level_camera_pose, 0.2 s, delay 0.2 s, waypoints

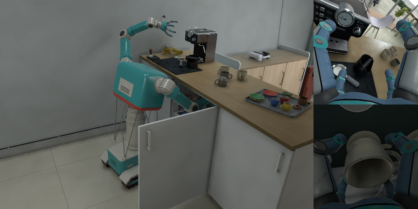R 536 1097 2171, 1 98 18, 28 -17 94, 84, tips 0 -49 123, 49 0 123, 0 49 123, -49 0 123. L 165 441 2480, 96 24 13, 26 -94 -20, 120, tips 0 67 123, 66 0 123, 0 -67 123, -66 0 123. Base. Camera 1618, 1 43 90, 100 -3 0
R634774793501598518528483594084t500500500i500500500m500500500r500500500 L541610870596524513526406480120t500500500i500500500m500500500r500500500 B500500500

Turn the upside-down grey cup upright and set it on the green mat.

R633771792525593528524466591085 L541610870596524512526405480120t500499500
